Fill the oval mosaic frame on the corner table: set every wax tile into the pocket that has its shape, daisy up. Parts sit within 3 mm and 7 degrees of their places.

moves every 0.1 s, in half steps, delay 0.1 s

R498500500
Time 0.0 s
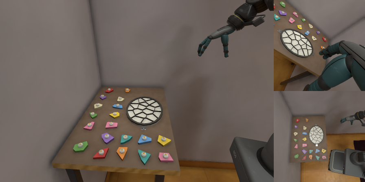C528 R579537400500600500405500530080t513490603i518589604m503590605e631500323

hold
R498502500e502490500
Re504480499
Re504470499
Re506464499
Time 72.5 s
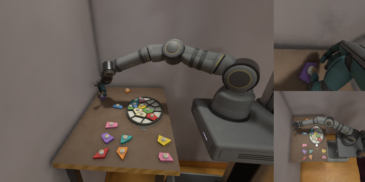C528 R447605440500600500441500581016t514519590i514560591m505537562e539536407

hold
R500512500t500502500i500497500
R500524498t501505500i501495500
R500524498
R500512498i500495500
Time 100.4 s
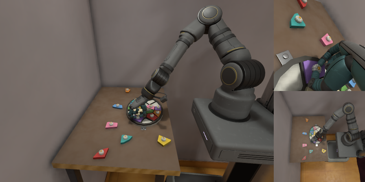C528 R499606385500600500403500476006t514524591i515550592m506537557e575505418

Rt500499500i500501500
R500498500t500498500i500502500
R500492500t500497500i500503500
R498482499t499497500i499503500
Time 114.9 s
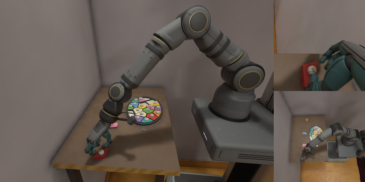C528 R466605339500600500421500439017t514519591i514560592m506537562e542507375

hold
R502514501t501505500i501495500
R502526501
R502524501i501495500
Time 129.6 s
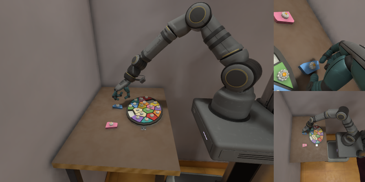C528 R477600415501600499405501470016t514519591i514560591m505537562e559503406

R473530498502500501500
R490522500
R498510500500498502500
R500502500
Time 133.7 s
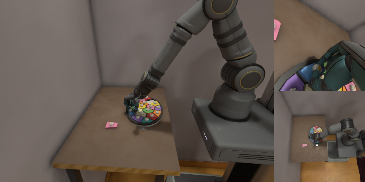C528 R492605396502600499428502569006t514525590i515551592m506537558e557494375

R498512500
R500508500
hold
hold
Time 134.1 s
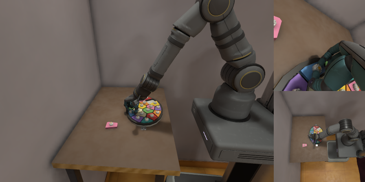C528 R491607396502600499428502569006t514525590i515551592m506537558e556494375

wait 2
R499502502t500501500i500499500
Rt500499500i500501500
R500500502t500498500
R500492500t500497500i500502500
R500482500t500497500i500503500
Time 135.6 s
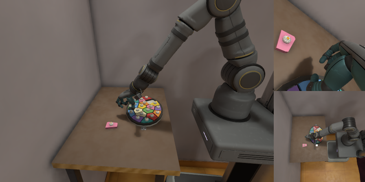C528 R485598391501600500408501540016t513519590i514560592m506536562e560492376

R456498461498430500500
R455498463500432502500
R455500463500434502500
R457504465500438502500
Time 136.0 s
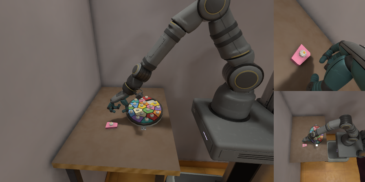C528 R476598383501600500400501492016t513519590i514560592m506536562e555496384

R465514471499446502500
R472522478499458502500
R482530486498472500500
R490530492500484500500
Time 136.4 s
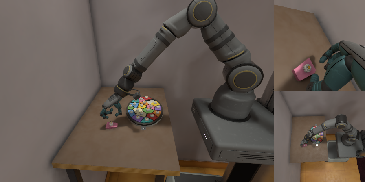C528 R471601378500600500407500463016t513519590i514560592m506536563e551500387

R495522497
hold
hold
hold
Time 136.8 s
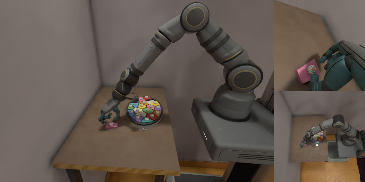C528 R469605377500600500410500457016t513519590i514560592m506536563e548504389

R502514500498500500500t501503500i500497500
R501526498t501505500i500495500
R502524500i501495500
Ri501495500
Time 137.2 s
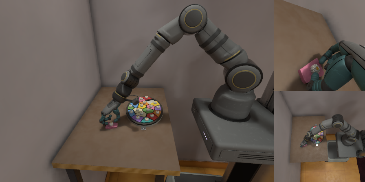C528 R469608376500600500410500457010t514523590i514556592m506536563e547506391

Ri500495500
Rt500501500i500495500
Rt500502500i500495500
Rt500499500i500499500
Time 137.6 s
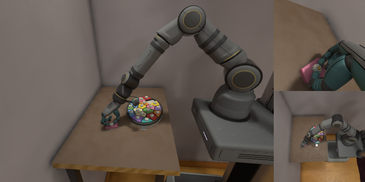C528 R469609376500600500410500457007t514524591i515552592m506536563e547506392

R500492500t500501499i500498498m500500498
R500482502m500500497
R511466510500496500500t501503499i501497499
R521454522500492500500m500500497
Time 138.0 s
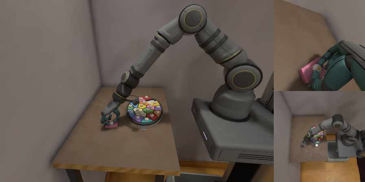C528 R469607377500600500410500457006t514524590i515551591m506536560e547505391

R542452541500486500500
R559460558500480500500t500502499
R579476574500472500500m500500499
R589488584500468500500
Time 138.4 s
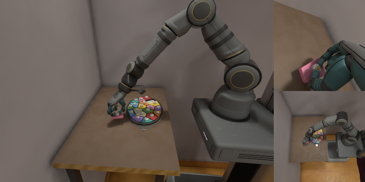C528 R477599384500600500414500448006t515525590i516550592m506536558e554499392

R595496591500466500500
R597500592500466500500
R597502592500466498500
R597502592500466498500
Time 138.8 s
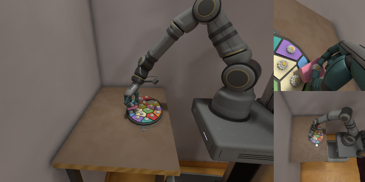C528 R496598402499600500429499430006t515525590i516551592m506537558e564496400

R595500589500466498500
R589502584500468498500
R574508571500474498500
R559514558500480498500
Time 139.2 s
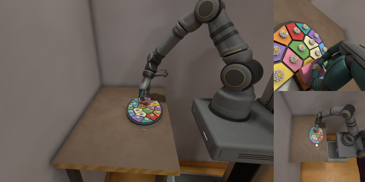C528 R511598416499600500442499418006t515525590i516551592m506537558e568497405

R537524537500486500500
R523528521500492500500
R511522510
hold
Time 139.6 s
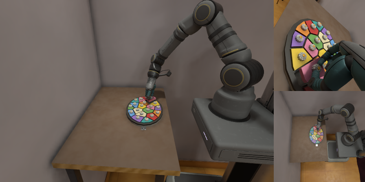C528 R518603423499600499449499414006t515525590i516551592m506537558e569500410

hold
hold
R496502499504492499500
R496504499508488500500
R496508499508488500500
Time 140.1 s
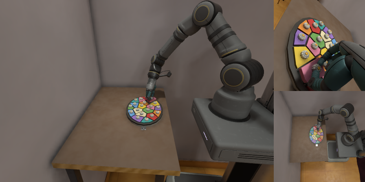C528 R518603423499600500450500413006t515525590i516551592m506537558e568501410

R498512499
R500514500
R500514500
hold
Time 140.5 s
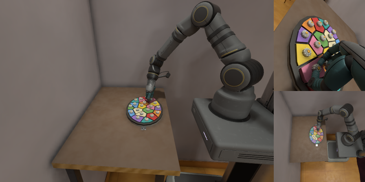C528 R517606423499600503455503411006t515525590i516551592m506537558e567502411

hold
hold
R500500500t500501500i500498499
R500502500i500499500
Rt500499500i500501500
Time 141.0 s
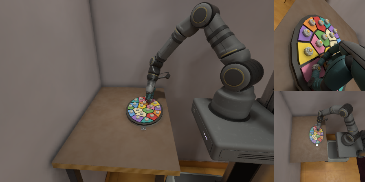C528 R517606423499600503455503411006t515525590i515551592m506537558e567502411

R498498500t500498500
R498492500t500497500i500502500
R500482500t500497500i500503500
R505462497500504500500t499495500i499507500m500500501
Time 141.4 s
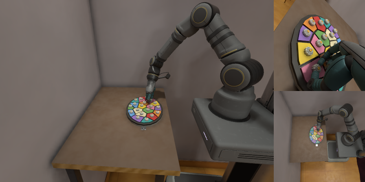C528 R517606423499600503455503411009t515523591i515552592m506537558e567501410

R510446491500510500500t498490500i498512499m500500503
R516454482498520500500t498487502i498515500m500500504
R524468472498528500500t498484508i498517506
R533460464496536501500t500485512i499517513
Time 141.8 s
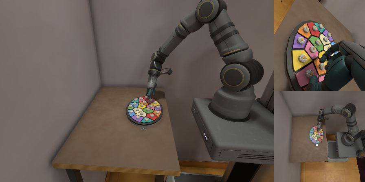C528 R519599422499600503450503414024t513513591i514564592m506536560e571497406

R538434460496540501500t501482510i500518511
R540418458496542501500t501486505i501513504m500500501
R538418458496540499500t500492501
R531430464496534499500t499497500
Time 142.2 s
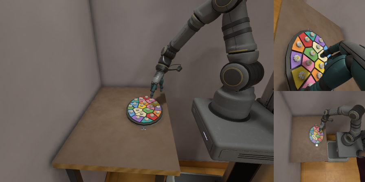C528 R525588415499600502431501428056t514493603i513587604m506536562e580487393

R522446472498526499500t499499500i500502499
R514464482498518499500
R508478492
R503490497498504500500
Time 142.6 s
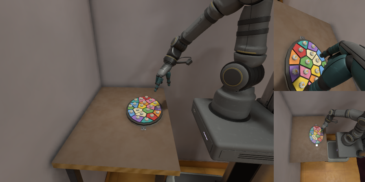C528 R530578409500600501419500442058t513490603i513585605m506536562e588483378

R500496500500502500500
hold
hold
hold
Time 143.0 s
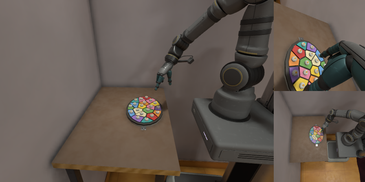C528 R531576409500600500417500444058t513490603i513585605m506536562e589483376

hold
hold
hold
hold
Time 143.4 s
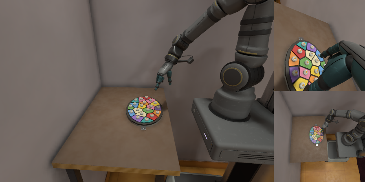C528 R531576409500600500417500444058t513490603i513585605m506536562e589483376

hold
hold
hold
hold
